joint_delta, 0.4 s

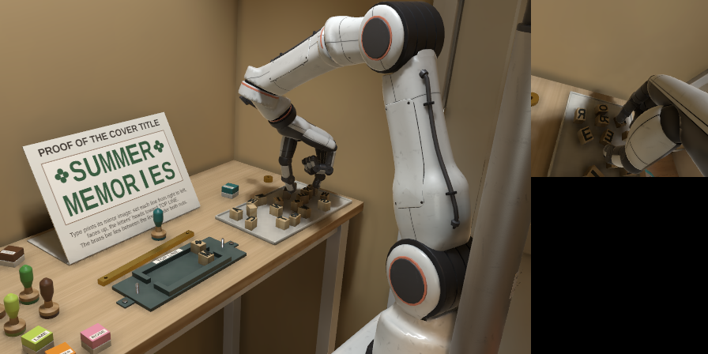R joints 17 16 102 -66 84 87, 525 -289 57, -1 -3 -100, -36 -93 3, 29, tips 21 32 177, 22 101 178, 9 62 106, -14 57 94, -30 55 85. Torso joints 372. Base. Camera -209 731 571, 60 -71 -37, -75 -66 5

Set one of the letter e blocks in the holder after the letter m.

R497509497493507514492t500506500i500495500m500500500r500500500l500500500 B500500500
